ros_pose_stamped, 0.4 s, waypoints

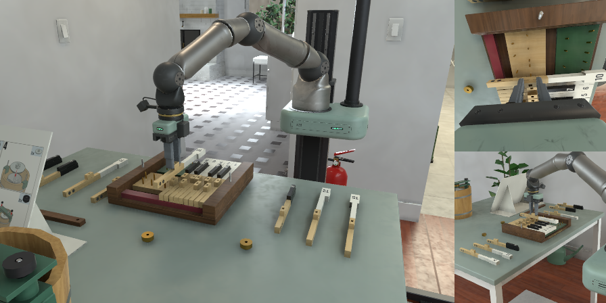R 687 -262 98, 0 0 -100, -100 1 0, 25. Base. Camera 1496 198 464, -88 -33 -34, -35 94 0
pose: {position: {x: 0.6869, y: -0.2619, z: 0.0981}, orientation: {x: -0.703, y: 0.711, z: -0.001, w: 0.002}}
gripper: {position: 0.0250}
base: {forward: 0.0000, left: 0.0000, turn_left: 0.000}

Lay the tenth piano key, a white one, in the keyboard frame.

pose: {position: {x: 0.6859, y: -0.2614, z: 0.0927}, orientation: {x: -0.703, y: 0.711, z: 0.004, w: 0.000}}
gripper: {position: 0.0130}
base: {forward: 0.0000, left: -0.0001, turn_left: 0.000}
